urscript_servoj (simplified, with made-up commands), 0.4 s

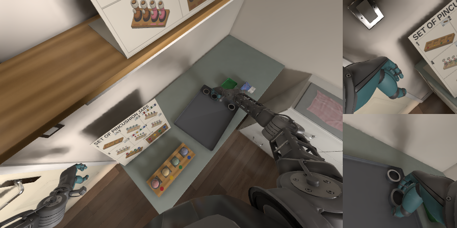R joints 27 49 -49 51 74 -21 -9, 558 -526 21, 1 -1 -100, 100 -3 1, 55, tips 15 12 124, 24 82 125, 6 82 126, -10 40 66. L joints -23 117 -41 138 -12 -45 134, 296 429 209, 0 2 -100, -96 -28 -1, 29, tips 15 -25 124, 24 -69 125, 6 -69 126, -10 -40 66. Torso joints 614. Base. Head -19 69. Camera 213 -18 872, 34 -12 -93, -33 -94 0
right: servoj([0.4778, 0.8533, -0.8569, 0.8885, 1.2860, -0.3672, -0.1606])
right: rq_move(109)
right: set_thumb([0.015, 0.012, 0.124])
right: set_index([0.024, 0.082, 0.125])
right: set_middle([0.006, 0.082, 0.126])
right: set_ring([-0.010, 0.040, 0.066])
left: servoj([-0.3986, 2.0507, -0.7147, 2.4088, -0.2144, -0.7777, 2.3379])
left: rq_move(178)
left: set_thumb([0.015, -0.025, 0.124])
left: set_index([0.024, -0.069, 0.125])
left: set_middle([0.006, -0.069, 0.126])
left: set_ring([-0.010, -0.040, 0.066])
set_torso([0.614])
set_base([0.000, 0.000, 0.0000])
set_head([-0.3354, 1.1989])

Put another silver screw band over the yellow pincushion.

right: rq_move(160)
right: set_thumb([0.016, 0.026, 0.122])
right: set_index([0.023, 0.074, 0.125])
right: set_middle([0.006, 0.074, 0.124])
right: set_ring([-0.010, 0.040, 0.063])
left: rq_move(177)
left: set_index([0.023, -0.069, 0.126])
set_base([0.000, 0.000, -0.0004])
set_head([-0.3341, 1.1985])
